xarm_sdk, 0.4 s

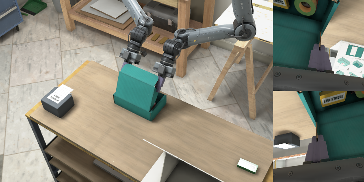R 377 -96 168, 70 0 -72, 3 100 2, 2. L 370 103 168, 69 5 -72, -9 100 -3, 2. Base. Camera 1332 778 1380, -53 -45 -72, -59 80 -6
right.set_servo_cartesian([377.4, -95.9, 168.3, 178.1, 44.1, 177.0])
right.set_gripper_position(16)
left.set_servo_cartesian([370.0, 103.2, 167.8, -178.0, 44.0, -173.2])
left.set_gripper_position(16)
base.move(0.0, 0.0, 0.0)

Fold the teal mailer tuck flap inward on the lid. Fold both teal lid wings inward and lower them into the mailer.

right.set_servo_cartesian([357.3, -96.6, 145.2, 175.7, 59.0, 175.4])
right.set_gripper_position(4)
left.set_servo_cartesian([350.1, 102.6, 144.5, -175.5, 58.9, -171.2])
left.set_gripper_position(0)
